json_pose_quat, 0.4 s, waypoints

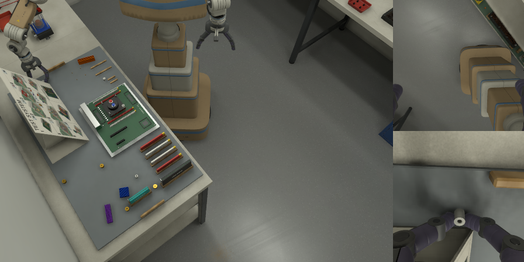R 339 -630 26, 18 16 -97, -64 77 0, 6, tips 0 -10 145, 0 12 146. L 369 254 360, 0 0 -100, 0 -100 0, 126, tips 0 75 146, 0 -74 147. Base. Camera 1314 223 1388, -47 -3 -88, -5 100 0
{"right": {"position": [0.339, -0.630, 0.026], "rotation": [0.114, -0.339, 0.933, 0.042], "gripper": 0.006, "thumb": [0.000, -0.010, 0.145], "index": [0.000, 0.012, 0.146]}, "left": {"position": [0.369, 0.254, 0.360], "rotation": [0.001, -1.000, 0.001, 0.001], "gripper": 0.126, "thumb": [0.000, 0.075, 0.146], "index": [0.000, -0.074, 0.147]}, "base": [0.000, 0.000, 0.000]}

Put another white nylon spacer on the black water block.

{"right": {"position": [0.335, -0.619, 0.065], "rotation": [0.114, -0.350, 0.929, 0.044], "gripper": 0.000, "thumb": [0.000, -0.001, 0.142], "index": [0.000, -0.001, 0.141]}, "left": {"rotation": [0.000, -1.000, 0.000, 0.001]}}
